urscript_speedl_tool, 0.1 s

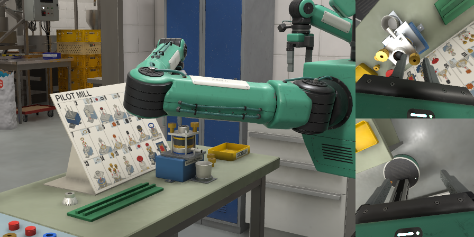R 440 136 1860, 0 100 0, 69 0 72, 110. L -17 269 1502, 0 100 0, -99 0 -14, 36. Camera 440, 0 17 99, 100 0 0

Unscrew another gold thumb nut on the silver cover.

speedl(in_tool([0.000, 0.000, 0.000, 0.00, 0.00, 0.00]), a=5) # right
rq_move(0) # right
speedl(in_tool([0.000, 0.000, 0.000, 0.00, 0.01, -0.14]), a=5) # left
rq_move(173) # left
